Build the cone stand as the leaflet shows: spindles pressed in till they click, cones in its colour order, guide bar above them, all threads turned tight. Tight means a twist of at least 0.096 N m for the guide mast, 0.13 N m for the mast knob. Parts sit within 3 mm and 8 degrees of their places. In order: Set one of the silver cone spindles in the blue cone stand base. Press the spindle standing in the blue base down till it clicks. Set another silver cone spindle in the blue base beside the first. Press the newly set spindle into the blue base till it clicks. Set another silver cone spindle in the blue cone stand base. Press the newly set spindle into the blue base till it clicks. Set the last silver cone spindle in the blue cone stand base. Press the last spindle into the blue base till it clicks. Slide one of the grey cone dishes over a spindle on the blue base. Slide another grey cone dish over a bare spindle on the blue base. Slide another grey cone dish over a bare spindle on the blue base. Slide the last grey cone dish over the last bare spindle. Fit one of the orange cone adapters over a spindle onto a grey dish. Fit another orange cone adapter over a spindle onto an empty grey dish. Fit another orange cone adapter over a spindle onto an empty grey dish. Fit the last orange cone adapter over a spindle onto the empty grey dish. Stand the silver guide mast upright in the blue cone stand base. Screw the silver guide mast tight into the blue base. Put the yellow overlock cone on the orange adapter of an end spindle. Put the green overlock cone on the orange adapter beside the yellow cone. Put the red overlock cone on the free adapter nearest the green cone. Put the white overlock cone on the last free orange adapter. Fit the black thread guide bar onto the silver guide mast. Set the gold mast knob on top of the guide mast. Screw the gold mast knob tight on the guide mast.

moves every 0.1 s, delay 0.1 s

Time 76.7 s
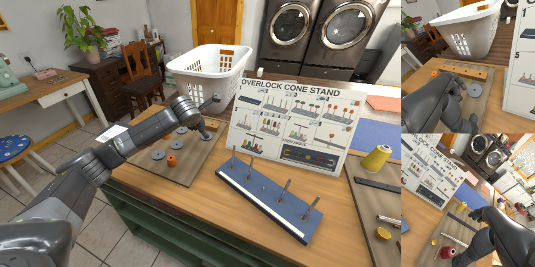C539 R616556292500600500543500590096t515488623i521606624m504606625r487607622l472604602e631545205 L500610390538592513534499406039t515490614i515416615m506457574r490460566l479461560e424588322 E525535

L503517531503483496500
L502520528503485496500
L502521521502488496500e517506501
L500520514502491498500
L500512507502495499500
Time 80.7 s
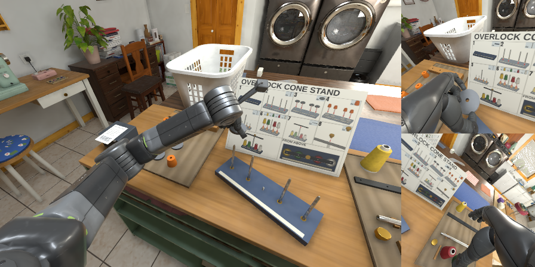C539 R616556292500600500543500590096t515488623i521606624m504606625r487607622l472604602e631545204 L531590361546588511524500403034t515487611i515419611m506456565r490459559l479460553e445585327 E525535

L528495457500510500500
L528496458500509500500
L528498457499509500500e527500498
L528499457499509500500e528500497
L528500457500508500500e529501495
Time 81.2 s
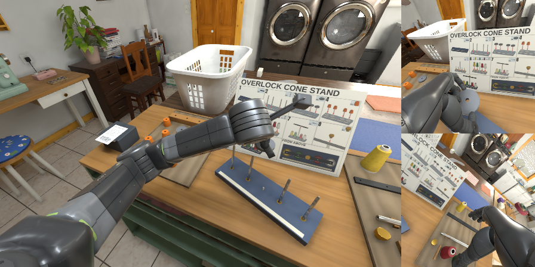C539 R616556292500600500543500590096t515488623i521606624m504606625r487607622l472604602e631545205 L546589338546588503507500400034t515487611i515419611m506456565r490459559l479460553e459586326 E525535

L528501458500508499500e530500494
L528503457500508500500e527490498
L527505458500507500500e524478502
L526507460500506500500e522471503
L523509464499505500500e521471502
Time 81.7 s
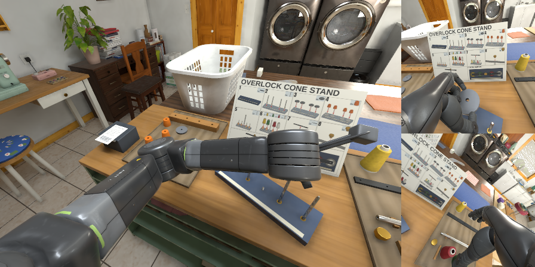C539 R616556292500600500543500590096t515488623i521606624m504606625r487607622l472604602e630545205 L561591317547588498495500400034t515487611i515419611m506456565r490459559l479460553e473579326 E525535

L518510470499504499500e518477500
L513510479499503499500e513484499
L506506489500502500500e507492499
Le503497499
hold
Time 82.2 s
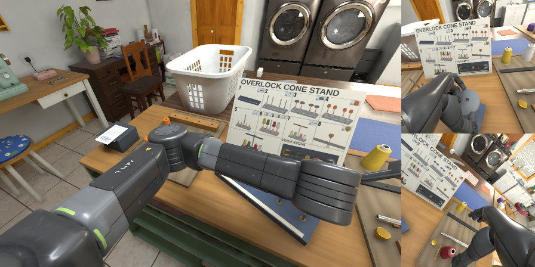C539 R616556292500600500543500590096t515488623i521606624m504606625r487607622l472604602e630545205 L568596307547588496490500400034t515487611i515419611m506456565r490459559l479460553e478572326 E525535

hold
hold
L499501500t502495499m500499500r499499499l500499500
L500503500
L499504500
L499504500
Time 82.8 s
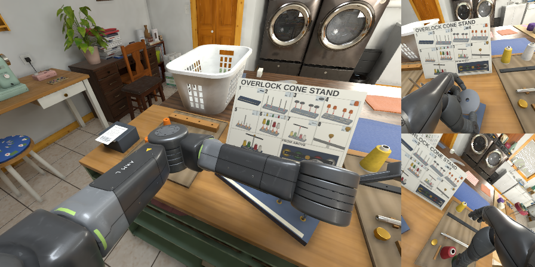C539 R616556292500600500543500590096t515488623i521606624m504606625r487607622l472604602e630545205 L568597307547588495490500400035t517487611i515419611m506456565r490458558l478459553e478573326 E525535

L499505500
L499505500
L498505499
L498505499
L499505499
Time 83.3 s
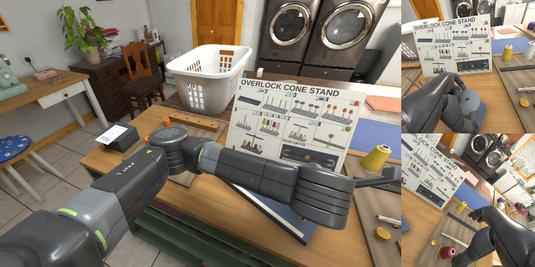C539 R616556292500600500543500590096t515488623i521606624m504606625r487607622l472604602e630545205 L568600307547588495490500400035t517487610i515419611m506456565r490458558l478459553e477575325 E525535

L499504500
hold
hold
Lt499496500
hold
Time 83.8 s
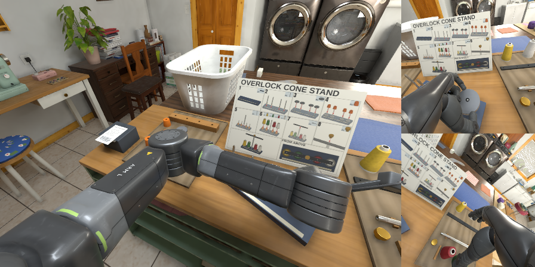C539 R616556292500600500543500590096t515488623i521606624m504606625r487607622l472604602e630545205 L568602307547588495490500400035t517487610i515419611m506456565r490458558l478459553e477576325 E525535

L499501499
L499510499
L499521499e497509499
L498529500e496513498
L498532500e495516497
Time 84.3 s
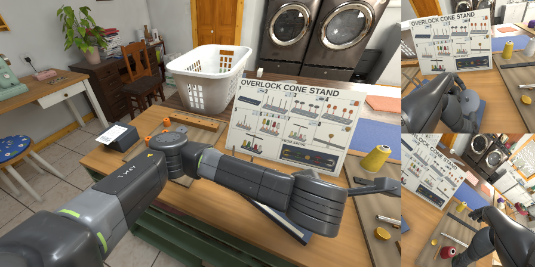C539 R616556292500600500543500590096t515488623i521606624m504606625r487607622l472604602e630545205 L568608307547588495490500400035t516487611i515419611m506456565r490458558l478459553e476579325 E525535

L498532500e496517496
L499529499e496515496
L499525499e497513496
L499521500e497510497
L498518500
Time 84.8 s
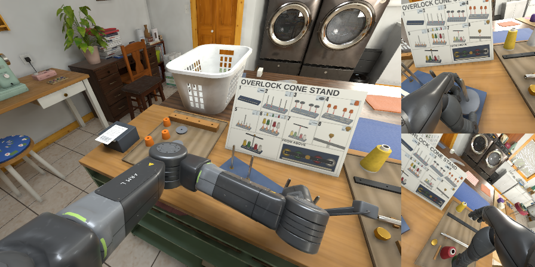C539 R616556292500600500543500590096t515488623i521606624m504606625r487607622l472604602e630545205 L568622307547588495490500400035t516487611i515419611m506456565r490458558l478459553e474585323 E525535

L498513500
L499507499
L499502499
hold
hold
